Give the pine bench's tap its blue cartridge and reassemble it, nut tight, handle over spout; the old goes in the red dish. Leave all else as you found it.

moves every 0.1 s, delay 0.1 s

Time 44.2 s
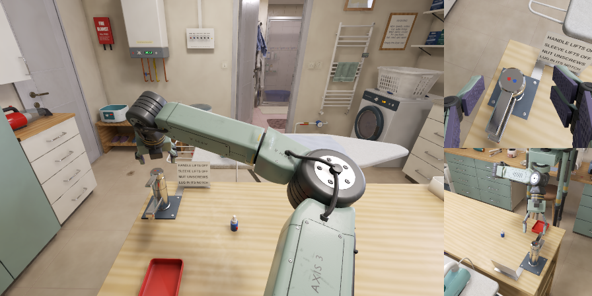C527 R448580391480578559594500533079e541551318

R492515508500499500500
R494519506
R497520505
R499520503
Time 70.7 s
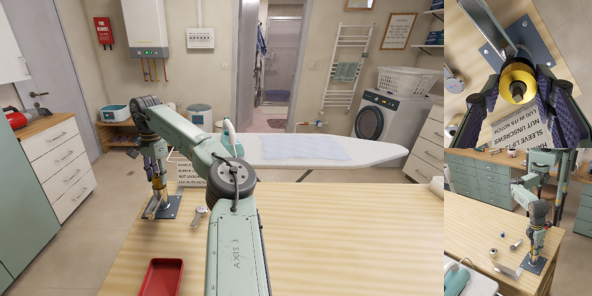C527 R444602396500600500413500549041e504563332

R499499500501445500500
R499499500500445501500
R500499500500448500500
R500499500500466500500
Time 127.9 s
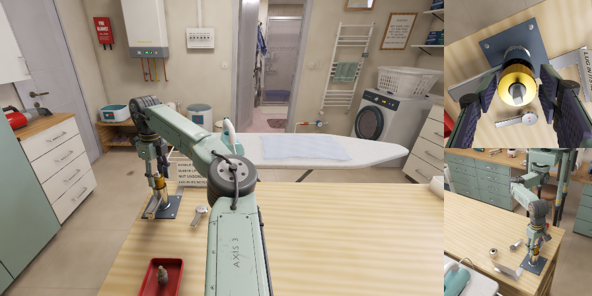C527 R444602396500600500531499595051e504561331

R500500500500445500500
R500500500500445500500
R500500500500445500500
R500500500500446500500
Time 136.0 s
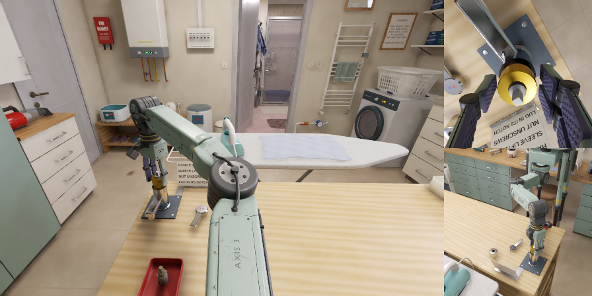C527 R444602396500600500413500549051e505563332

R500500500500444500500
R500500500500444500500
R500501500500449500500
R500501500500467500500
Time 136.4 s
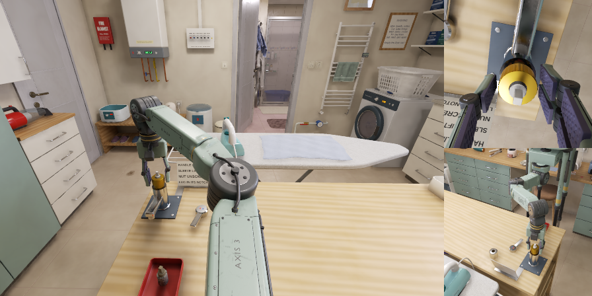C527 R444602396500600500403500474051e505563332

R500500500500486500500
hold
hold
R500500500500501500460
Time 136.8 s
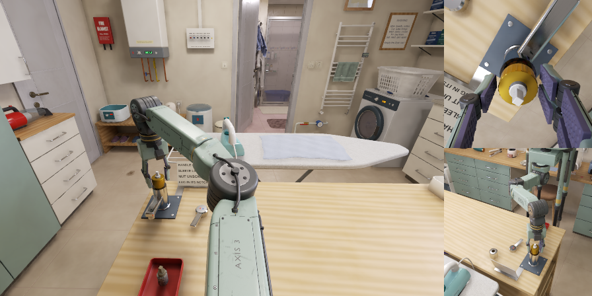C527 R444602396499600500415499447051e504564332

R500500500500504500460
R500500500500514500460
R500500500500526500460
R500501500500540500460
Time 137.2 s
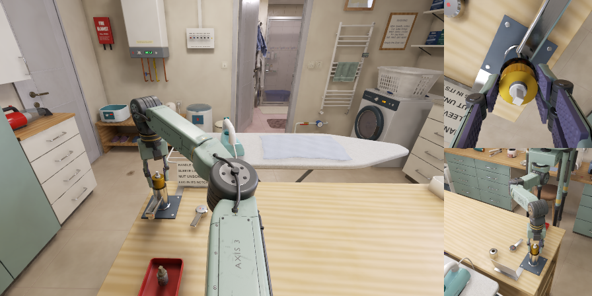C527 R444602396499600500409500458042e504564332

R500501500500550500490
R499501500500555500490
R499501500500556500490e499503501
R499501500500556500500
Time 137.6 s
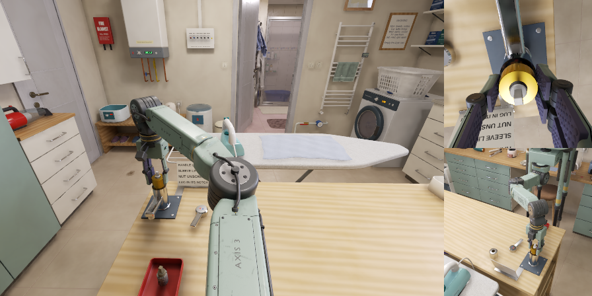C527 R444602396500600500404500527041e505563332

R499501500500556500500
R499501500500556500500
R499501501500556500500
R499501501500556500500
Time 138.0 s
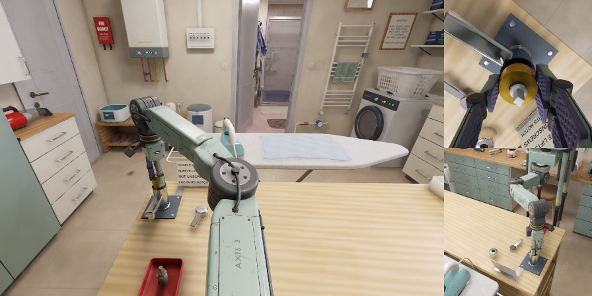C527 R444602396500600501452500587041e505563332

R499501501500555500500
R499501501500555500500
R499501501500555500500
R499501501500556500500
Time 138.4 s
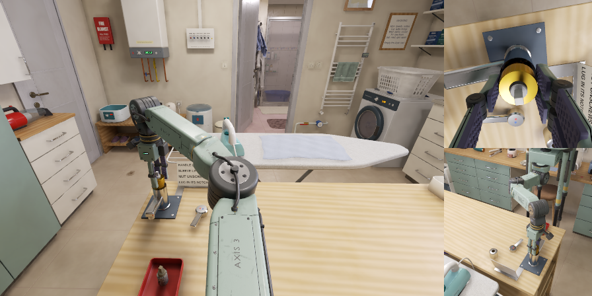C527 R444602396501600500527500596041e505562332

R499501501500557500500
R499501501500556500500
R499501502500556500500
R499500502500555500500
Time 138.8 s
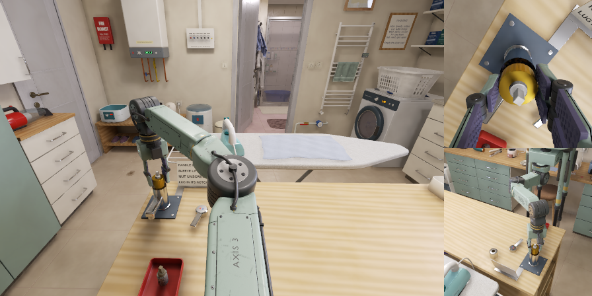C527 R444602395501600500588500548041e504561332

R499500502501555500500
R500500502501549500500
R500500502501543500500
R500500501501536500500
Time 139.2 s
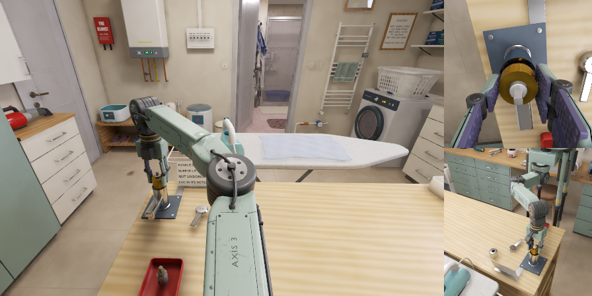C527 R444603395500600499597500478041e504560331

R500500501501530500500
R500500501501526500500
R500500501500523500500
R500500501500520500500
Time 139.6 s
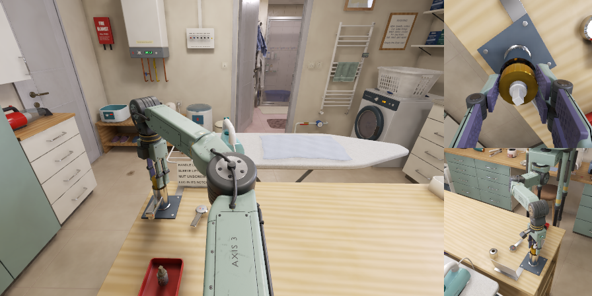C527 R444603396500600500580500440041e504559331

R500500501500518500500
R499500500500512500500
hold
hold
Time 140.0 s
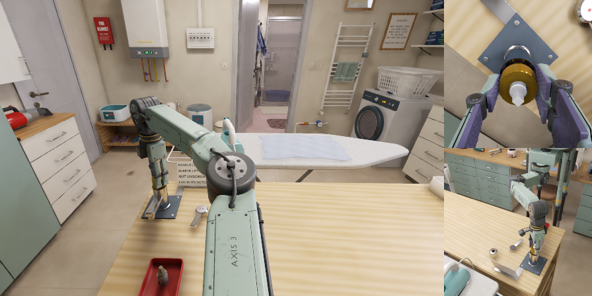C527 R444603396500600499567499425041e504559331

R500500501500501500521
hold
hold
hold
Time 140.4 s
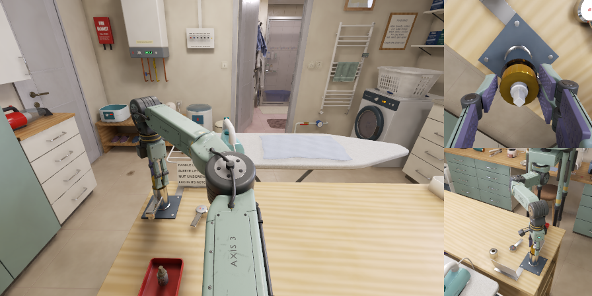C527 R444603396500600499566499425053e504559331

hold
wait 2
R500495500
R500488500
R500477500
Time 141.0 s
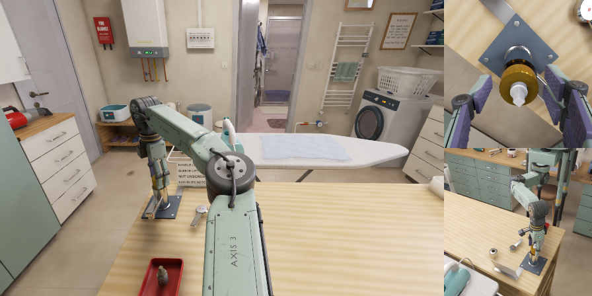C527 R444602396500600499566499425062e504559331

R501470500
R504471500502498499500
R509478501503497497507
R520491503505494494500
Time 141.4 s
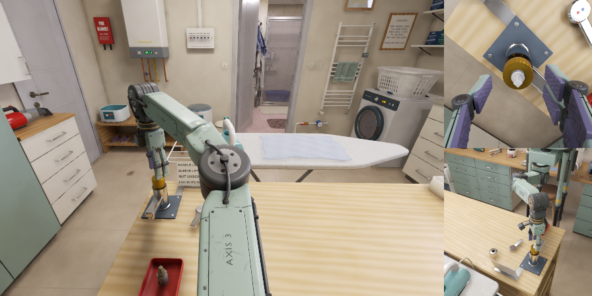C527 R445592396500600500567500425062e501554329

R530505505507491492500
R536516506509488492500
R539519507511487491500
R539519507511487491500e543503493
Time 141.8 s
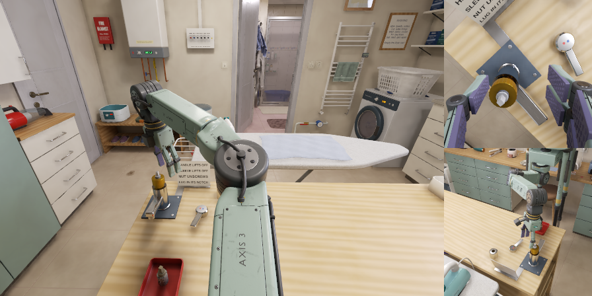C527 R456592398510599511575500434069e511551328

R540520507512487491500
R539520507512488493500
R539520507512488493500
R539519507512487493500
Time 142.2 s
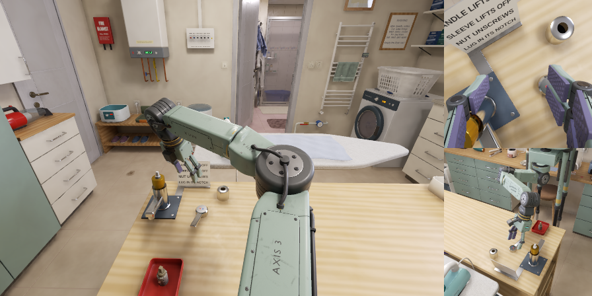C527 R472600400518594530586500449069e529552324

R538519507513487494500
R539520507513488495500
R536518506513488496500
R531516505511489496500
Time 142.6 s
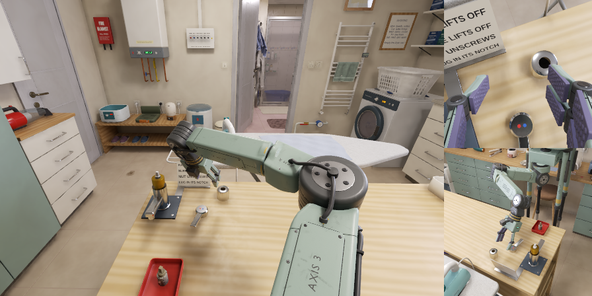C527 R488608403518585550594500465069e546554316

R527514504509491497500
R518509503506494499500
R511505502504497499500
R505502501
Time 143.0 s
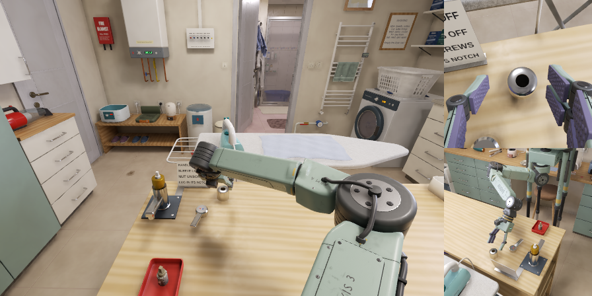C527 R498614405514577562597500478069e558557308

R501501500501499500500
hold
R500500500500500500500
hold
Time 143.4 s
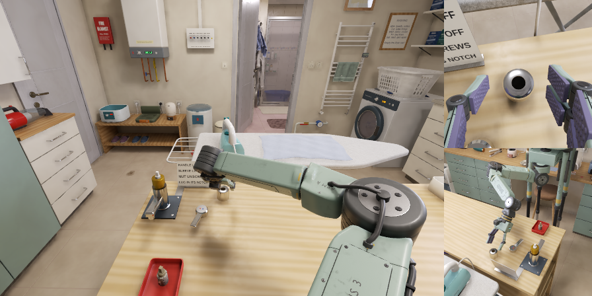C527 R500614405513575564598500480069e560558307

R500503501
R501507502
R501512503
R501516504
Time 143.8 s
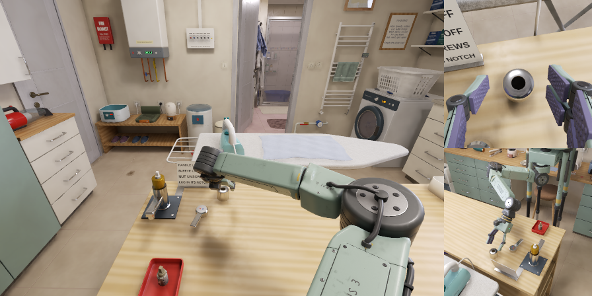C527 R500616406514575564598500479069e559559308

R501519505
R501520505
R501517504
R501514504
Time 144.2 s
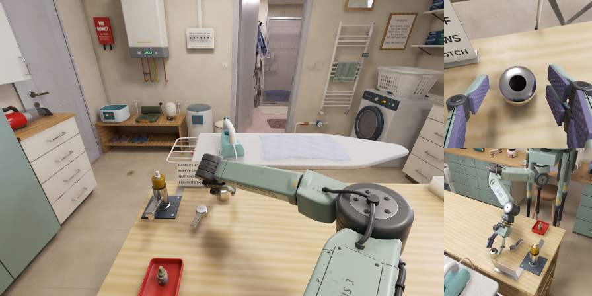C527 R500623408514575564598500479069e559563309

R501510503
R500506502
R500503500
hold
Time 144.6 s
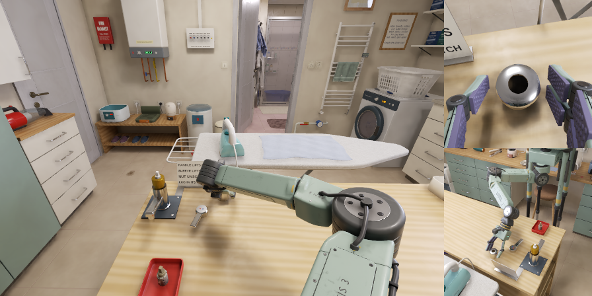C527 R500627409514575564598500479069e559565310

hold
R500500500500500500460
R500500500500500500460
R500500500500500500460
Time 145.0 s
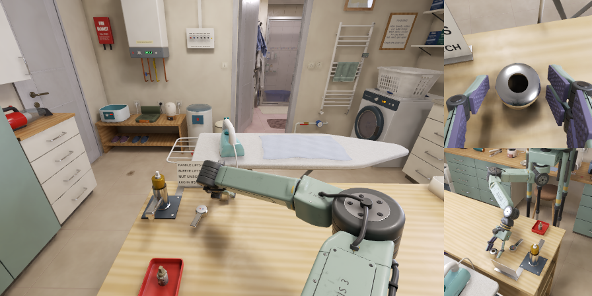C527 R501628409514575564598500479068e559566310

R500500500500500500460
R500500500500500500460
R500500500500500500460
R500500500500500500490
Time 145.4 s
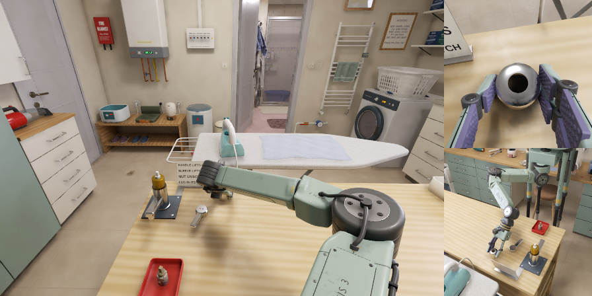C527 R501628409514575564598500479048e559566310

R500500500500500500490
R500500500500500500490
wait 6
R500495500
R500490500
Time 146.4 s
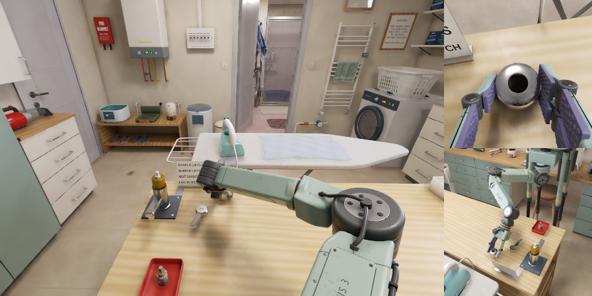C527 R501628409514575564598500479048e559566310

R498481499
R494475499500499500500
R484468497500497500500
R475466494500494500500
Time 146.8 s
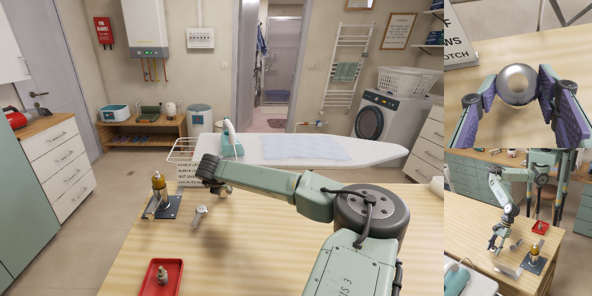C527 R499621408513575564598500480048e558562310

R466464492500493500500
R460462490500491500500
R456461490500491500500e485493509
R457462490500491500500e485496510
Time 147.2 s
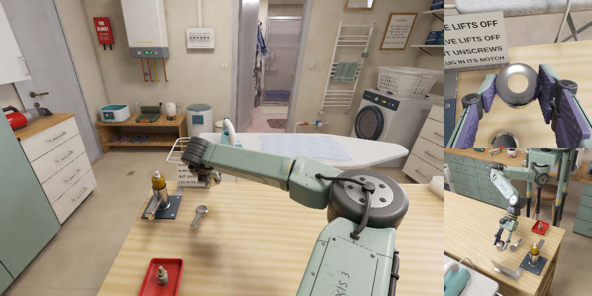C527 R487606406507575565599500489048e554555311

R458465490500491500500e483495510
R457465490500491500500e481501513
R454470489500491500500e479503515
R454478490500491500500
